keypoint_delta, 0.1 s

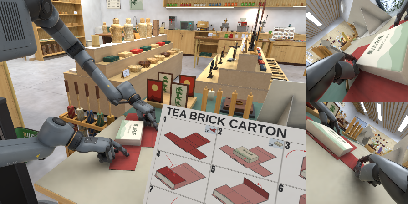R -148 482 556, 32 95 3, 94 -33 8, 0, tips 35 77 94, 30 110 121, 6 40 65, -13 38 60. L -14 483 799, 26 94 -21, -75 33 58, 0, tips 36 -77 95, 30 -110 121, 6 -40 65, -13 -38 59. Base. Camera 473, 1 40 92, 100 -1 0

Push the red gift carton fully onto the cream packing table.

R502486499497500499497501500t500500500i500496501m500500500r500500500 L502487496496502504497503504t500500499i500502501m500500500r500500500 B500500499
